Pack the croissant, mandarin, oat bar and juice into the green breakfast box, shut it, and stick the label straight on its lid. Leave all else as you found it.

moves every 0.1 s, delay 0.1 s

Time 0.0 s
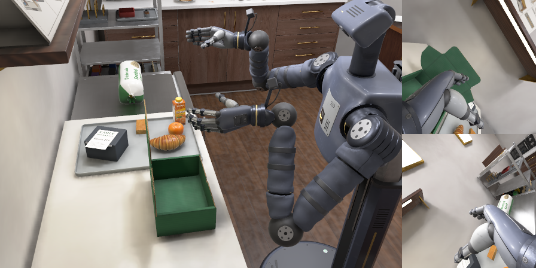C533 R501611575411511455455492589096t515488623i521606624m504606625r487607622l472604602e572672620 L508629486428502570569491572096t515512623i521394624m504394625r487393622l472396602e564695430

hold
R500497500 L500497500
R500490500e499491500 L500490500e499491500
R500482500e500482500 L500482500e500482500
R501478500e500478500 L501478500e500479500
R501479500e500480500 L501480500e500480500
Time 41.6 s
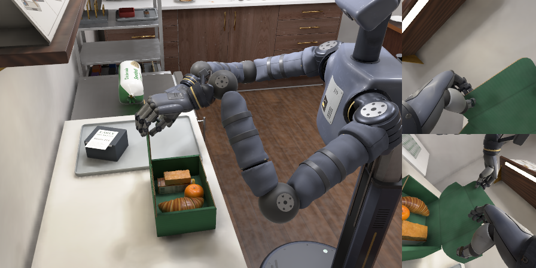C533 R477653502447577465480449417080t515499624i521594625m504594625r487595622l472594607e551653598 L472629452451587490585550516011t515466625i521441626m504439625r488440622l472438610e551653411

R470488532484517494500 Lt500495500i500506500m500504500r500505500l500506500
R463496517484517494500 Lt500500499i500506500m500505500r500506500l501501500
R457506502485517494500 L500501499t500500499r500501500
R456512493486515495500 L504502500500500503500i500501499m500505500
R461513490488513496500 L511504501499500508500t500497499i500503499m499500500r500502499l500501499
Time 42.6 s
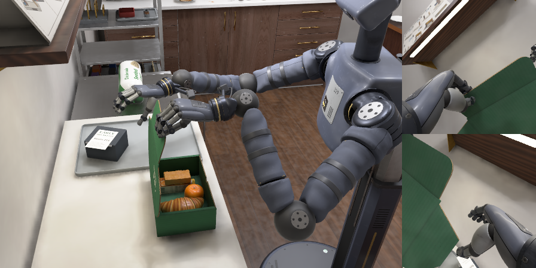C533 R449653510443571458442429459080t515499624i521594625m504594625r487595622l472594607e550662586 L482631454429570487568572513000t515462624i522447626m504447624r488446622l472442609e560662405

L511530502497500516500t501486495i498511496e532525488
L508532501497500515500t500495498i499505498m500502499r500502499l500501500e532524491
L506531501498500514500t500502501i500501500m500501500r500501500l500499500e530521494
L503529500498500513500t500504501i501499500m500499500r500498500l500497500e526518496
L501529500498500511500t500504500i500498499m500497500r500496500l500496500e522515498
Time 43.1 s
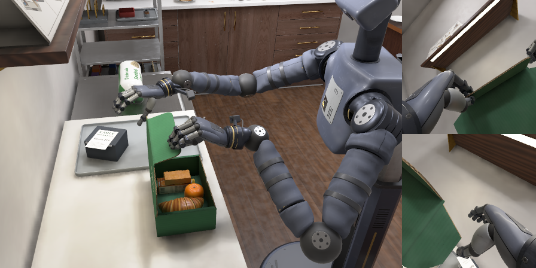C533 R448653510443571458443429459080t515499624i521594625m504594625r487595622l472594607e550662585 L488642455412544484544590509001t515462624i522445627m504446624r488446622l473442609e576674399

L499529500498500509500t500505500i500498499m500496500r500495500l500495500e518513500
L496528500498500508500t500509500i500489499m500491500r500491500l500491500e514511502
L493526499499500505500t500516500i500482498m500484500r500485500l500488501e510508503
L491525499t500522500i500478496m500473499r500482500l499480501
L498513499501500496500t500526500i499468494m500469498r500479500l499478500
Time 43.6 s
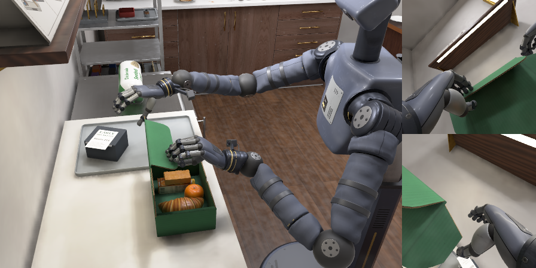C533 R448653510443571458443429458080t515499624i521594625m504594625r487595622l472594607e550662585 L487655455406530482530595506032t515476624i522428626m504428625r488432622l473429610e585680400

L511496501502500491500t500522500i497467494m500471497r500477499l500482497
L520482497502500489500t500513500i498484499m500488500r500481499
L524477491502500488500i500501503m500501502r500486498l501495498
L519478480502503487500i501509505m500507503r500492499l500498500e504472472
L509482468501507487500i501507503m500505501r500498500e514455457
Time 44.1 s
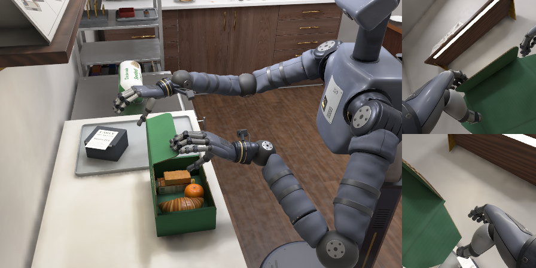C533 R448653510443571458443429459080t515499624i521594625m504594625r487595622l472594607e550662585 L495650453413547484546588509085t515501624i520400623m504402625r488400620l473406607e586677396

L497488459500510489500m500504500r500505501l500499500e527443451
L487495455500513491500m500501500r500507501
L481500454500515491500i500501500
L478500454500515491500
L478500458500514493500l500499500
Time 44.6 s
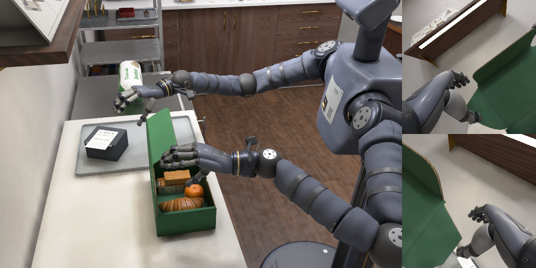C533 R448653509443571458443429458080t515499624i521594625m504594625r487595622l472594607e550662585 L490647430423563503563577495080t515501624i521405625m504406625r488404621l473405607e601647374

L478502464500512494500
L477504469500510494500
L472506479501507496500
L466510490501504498500
L465512500500502499500
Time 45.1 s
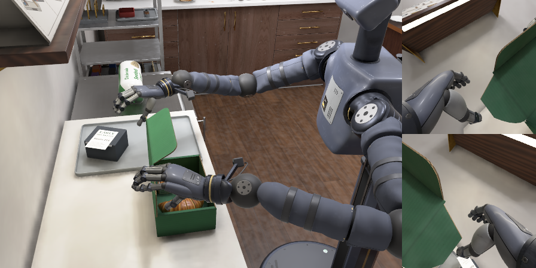C533 R448653510443571459443429458080t515499624i521594625m504594625r487595622l472594607e550662585 L477649414431570517569571484080t515501624i521406625m504405625r488405621l473406607e602634371

L469511505
L481507504
hold
hold
hold
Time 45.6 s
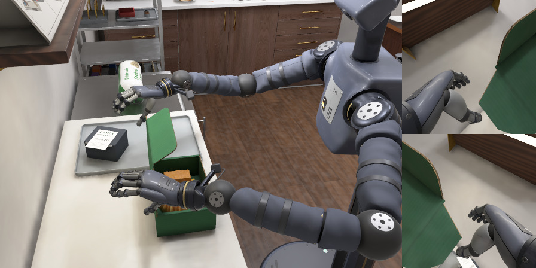C533 R448653510443571459442430458080t515499624i521594625m504594625r487595622l472594607e550662585 L466653415432571518569571483080t515501624i521406625m504405625r488405621l473406607e591639375

hold
L499500501
hold
R500500501
hold
hold
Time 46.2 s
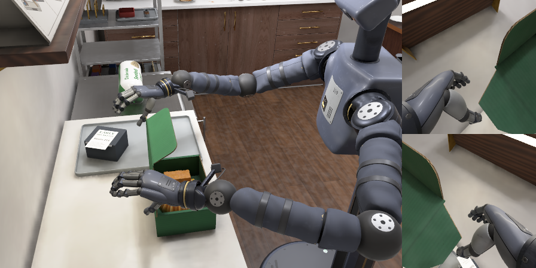C533 R448653510443571459442429459080t515499624i521594625m504594625r487595622l472594607e550662585 L466653415432571517569571483080t515501624i521406625m504405625r488405621l473406607e591639375

hold
R502500492 L500500508
R506500485 L501500515
R512500486 L508501516
R518500492 L514500514
R523499493 L519500515
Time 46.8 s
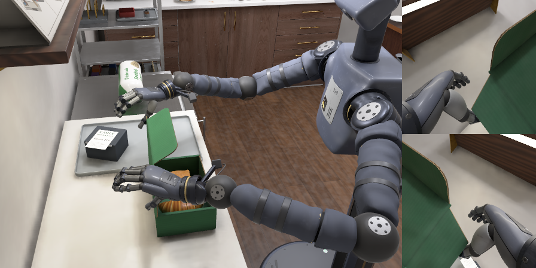C533 R450653506443571459442430458080t512499624i521594625m504594625r487595622l472594607e550664583 L467653420432571517569570483081t514501624i521406625m504405625r488405621l473406607e590642376

R524500492t507502501 L520500516t505499500
R523500488t510502501 L518500518t509497501
R521501486t510503501 L515501520t509497501
R519501483t509503501 L512502521t508497501
R516502481t506503501 L509502522e498509503
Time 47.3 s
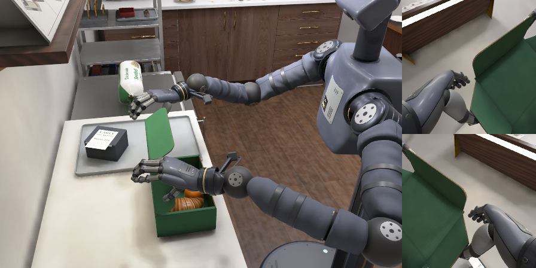C533 R463653502443571459443429458081t514498624i521594625m504594625r487595622l472594607e555671583 L477653428432571517568571482081t514502624i521406625m504405625r488405621l473406607e595645374

R513501480 L505501523e493510505
R511501481t500507500i500495500m500495500r500496500l500496502 L503501522t501498500i500505500m500504500r500505500l500504502e491511506
R512504487t499506500i500494500r500495500l500495502 L507504516t499498500i500506500m500505500l500505502
R514508495t499509500i500499500m500491500r500492500l500492502 L512508509t499499500i500509500m500508500r500509500l500508502
R516510500t500507500m500495500r500495500 L514511505t500494501i500503501m500501500r500506500l500503501
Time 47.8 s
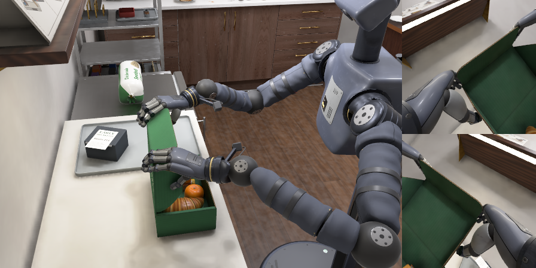C533 R470654493443571459442430458074t515501624i520592625m504590625r487592622l472591609e557676577 L481654438432571517569571483077t515500624i521409625m504409625r488408621l473409608e593649376

R515513502m500495500r500495500l500496500 L514513503t502483501i500508501m500501500
R512516502t502505500m500496500r500495500l500498499 L513516502t504472499i500514500m500503499
R511516502t502506500m500495500r500495500l500497500e511509507 L512516501t504471497i500516499m500505499
R511515502m500495500r500495500l500497500 L512516501t503476496i500518498m500509499r500501500l500501500
R511515502t502506500r500496500 L512516501t503478494i500518498m500514499r500509500l500510500
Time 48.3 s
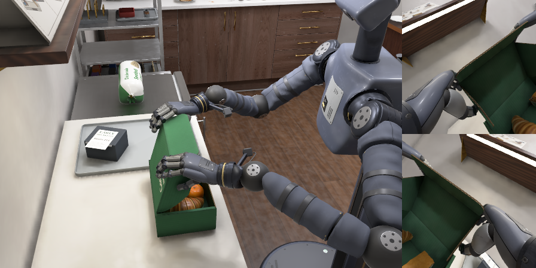C533 R478660495443571459443429459064t513509624i520593625m504582625r487583622l472584609e563682580 L488660440431571517568571483048t514479624i521419625m504414625r488414621l473412609e599651375

R511517502 L511518502t503487497i500513499r500514500l499514500
R509517502t503510500i500493501m500499500r500501500l500501500 L508520501t503494499r500513500l499510500
R507517501t503519498i500487501m500496499r500501500 L507520502t502502501i500504500m500501501r500505500
R507517501t504528494i500482499m500492498r500499500l500499500 L507520502t501512502i500497500m500496501r500497500l500497500
R506517501i500487499 L506520502t501518503i500493501m500494501r500494500l500495499
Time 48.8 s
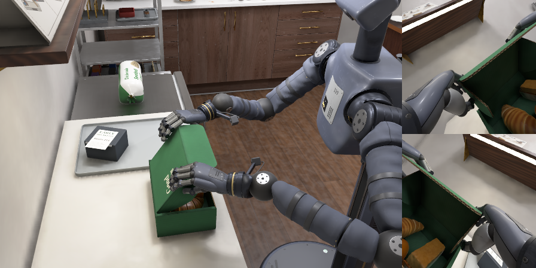C533 R483669496443571459443429458049t514518624i520586626m504577625r487580622l472582609e570688582 L494668440431570517568571483022t514466621i521429625m504428624r488428621l472425610e605654375

R505514502t503518495i500490498m500493499r500497500l500497500 L505519502t502517503i500494501r500495500l500495499
R502502509500500499500t502500501i500499500m500502501r500503501l500503500 L503512501t503513501i500496500r500497500
R500488515502502497500t500476506i500512502m500516503r500513501l500511499 L501505501t503508500i500499500
R506476512505506490500t500463505i500520501m500521502r500518500l501514497 Lt503505500
R515471503507509483500t500465501i500519499m500522500r500516499l500513496 Li500502500
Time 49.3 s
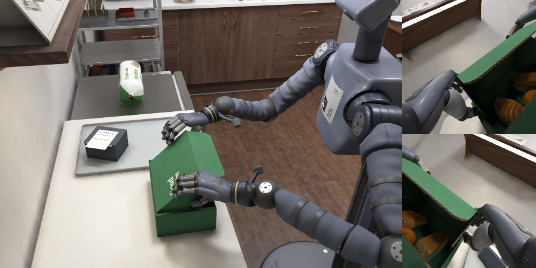C533 R485672500444572460441431458033t515530623i521580626m504577625r487583623l472585609e573689585 L496675441431571518569571483050t514486624i521420625m504422625r488422621l472420609e608659377

R519471497508510480500i500510499l500508497e466475480 Lt502495500r500504500l500504500
R519474494509511479500e459463484 Lt501487499i500505500m500502500
R517479490509511479500e457454483 Lt501480497i500509499m500504499
R515485484509511479500t500499500e460451477 Lt502479496i500511498m500505499
R512494473509511479500e466452468 Lt502490499i500508499m500502500
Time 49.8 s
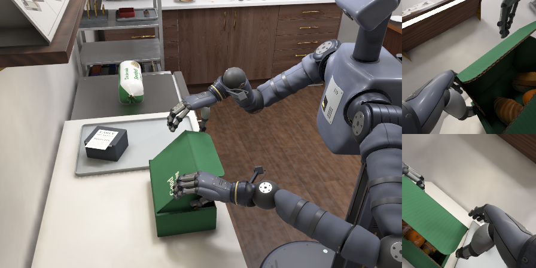C533 R496658499468593481414463465088t515496624i521598626m504598625r487599622l472599605e554673576 L496675441432571517569571483042t514479624i521420626m504424625r488425622l472423609e608659377

R509502462509510480500e474455460 Lt502497500i500508499m500503500r500504500l500504500
R506507456507509482500t509505502e481458458 Lt501502501i500505500m500502500
R504511456505508485500t519508505e488465461 L500502502t501504501i501504500m500501500
R502517472504507490500t515506503e494478476 L493496493500498497500i501504500m500502500r500503500l500503500
R501519490502504496500t503502501r500499500e498491496 L485489485503497494500i500503500
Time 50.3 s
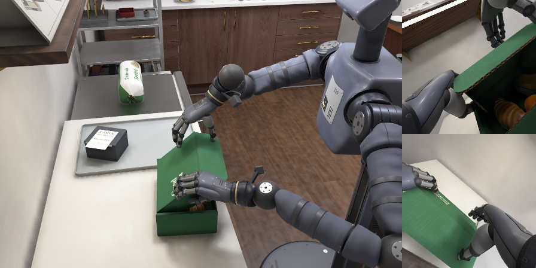C533 R502660481500600499402500478090t513494624i521598626m504598625r487599622l472599605e542649557 L496675441432571518569571483034t513474623i521424625m504426625r488429621l472427609e608658377

R500513500500501500500t500506501i500498500m500498500e499497505 L472488489505496490500t502505500i500498500m500496500r500492500l500492500e476487499
R500507502499500503500t499508501i500497500r500495500l500496502e499499508 L462492495507494486500t501508501i500495501m500494501l500492500e463502509
R499504501499500505500r500495500e499501508 L457494497509494483500l500493500e457508516
Rt498506500i500498500m500498500r500496500l500496502 L472497499506497489500i500498500
Rt498497499i500501500m501500500r500502500l500501500 L491498501502499496500
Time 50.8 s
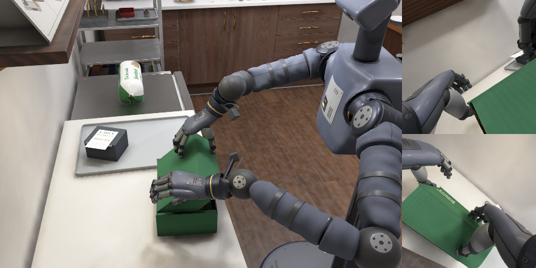C533 R502665479500600500402500481082t517500625i521595626m504597625r487595622l472596607e541646557 L481671435447582522583555497045t515483625i521423626m504422625r488423622l472421609e593655379

Rl500503499
Rt498496499
hold
hold
hold
